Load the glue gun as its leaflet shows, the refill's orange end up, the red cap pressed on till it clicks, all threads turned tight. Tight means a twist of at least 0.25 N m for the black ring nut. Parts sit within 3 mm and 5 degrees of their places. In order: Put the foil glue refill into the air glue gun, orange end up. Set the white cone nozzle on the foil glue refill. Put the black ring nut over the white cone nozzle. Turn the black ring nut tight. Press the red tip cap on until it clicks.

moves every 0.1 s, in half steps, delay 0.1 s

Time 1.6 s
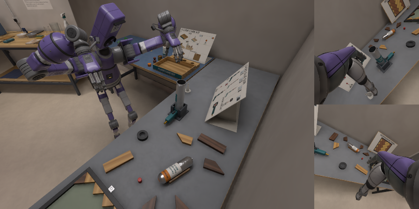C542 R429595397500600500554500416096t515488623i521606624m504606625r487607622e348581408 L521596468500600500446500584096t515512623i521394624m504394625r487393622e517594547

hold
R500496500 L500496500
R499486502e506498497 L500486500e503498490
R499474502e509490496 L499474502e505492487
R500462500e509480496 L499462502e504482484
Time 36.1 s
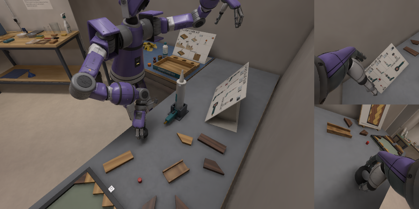C542 R475667379500600500485500401059t515509625i524583625m506584625r490541559e419586377 L595552474500600500426500567096t515512623i521394624m504394625r487393622e570559540

R548412481500458500500t500509500i499496500m500496500
R563414478500452500500t500508500r500501498
R569418480500452500500t500512500i499495500m500494500
R573424481500454500500t501518499i499492500m500491499
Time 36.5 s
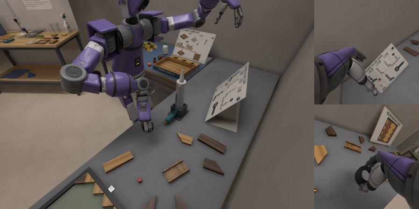C542 R486648375500600500517500401061t515508625i524584625m506585625r490542556e415576376 L595552474500600500426500567096t515512623i521394624m504394625r487393622e570559540

R578422484500452500500t502527496i499487499m500487498
R581424491500450500500t502529495i499486499m500486497r500501500
R583426496500452500500e528462495
R582426505500452500500t501525496i499487499m500487497e537462496
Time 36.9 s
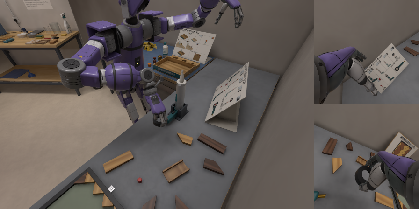C542 R503632373500600500550500413059t515510625i524584626m506585626r490543556e417569375 L595552474500600500426500567096t515512623i521394624m504394625r487393622e570559540

R578428512500454500500t501521497i499489499m500489498e536464497
R575430522501454498500t501518498i499490499m500490498
R573426533499452497500t501515499i499492500m500492499
R567432547500452500500t501513499i499494500m500493499
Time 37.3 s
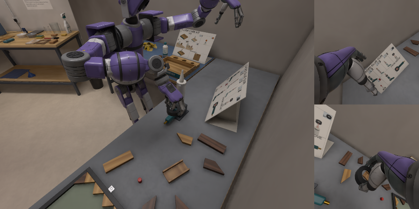C542 R519617376500600500576500435060t515509624i524584625m506584625r490543556e426561374 L595552474500600500426500567096t515512623i521394624m504394625r487393622e569559541

R561430558500452500500t501512499m500494499
R553434569500452500500t501513499
R541440578500452500500t501516499i499493500m500493499
R529444586501454498500t501518498i499492499m500492498
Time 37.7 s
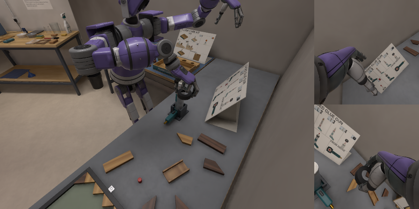C542 R532603389499600499594500466060t515509624i524584626m506585625r490543556e435555375 L595552474500600500426500567096t515512623i521394624m504394625r487393622e570559541

R519450591501454498500i499491499m500491498e532474509
R511454598500452500500t501518498e527472509
R503460600500454500500t500517499
R494466600502454501500t500516499i499493500m500493499
